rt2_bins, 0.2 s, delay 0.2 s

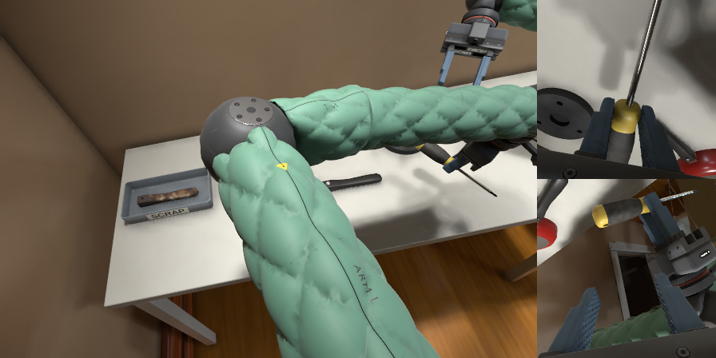R 709 -299 255, -53 69 -49, -80 -61 0, 55. L 602 -245 123, 30 9 -95, -29 96 -1, 25. Base. Camera 371 284 716, 56 -19 -81, -44 -89 -10

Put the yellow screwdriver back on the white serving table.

0 128 128 128 128 128 128 126 123 121 113 124 135 169 254 128 128 128
